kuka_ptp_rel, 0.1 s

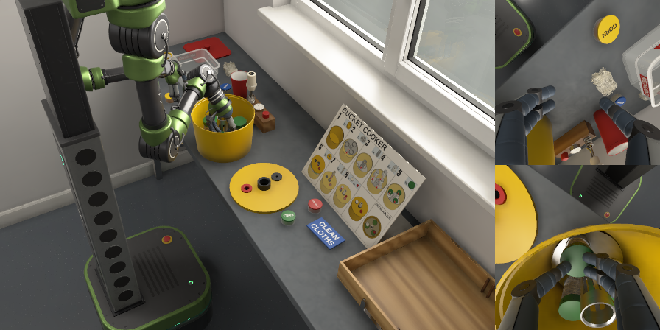R joints -44 -4 104 -40 -102 -91, 378 -30 917, 0 1 -100, -60 80 1, 17, tips 0 -18 145, 12 16 146, -12 16 146. L joints -3 -35 121 -48 -47 -105, 358 279 918, 34 7 -94, 64 71 29, 65, tips 0 41 145, 12 -40 147, -12 -40 147. Torso joints 754. Base. Camera -252 -1405 2152, 35 65 -68, 88 -48 -1

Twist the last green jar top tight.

R: PTP_REL {A1 0.10, A2 0.21, A3 0.26, A4 -0.01, A5 -1.28, A6 0.66}
R: GRIP(17.3)
L: GRIP(65.0)
